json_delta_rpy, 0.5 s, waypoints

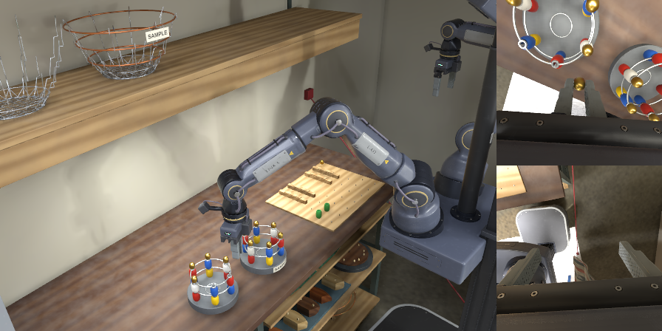R 279 -375 378, 0 0 -100, 0 -100 0, 110. L 352 642 152, 0 -1 -100, 47 -88 0, 15. Base. Camera -429 1287 993, 65 -59 -48, -69 -73 -4

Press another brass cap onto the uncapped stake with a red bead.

{"right": {"position": {"x": 0.0, "y": -0.1, "z": 0.0}}, "left": {"position": {"x": -8.5, "y": 44.1, "z": -3.8}, "rotation": {"roll": 0.3, "pitch": -0.2, "yaw": 0.0}, "grip": 0.00}, "base": {"forward": -0.4, "left": 0.1, "turn_left": 0.0}}
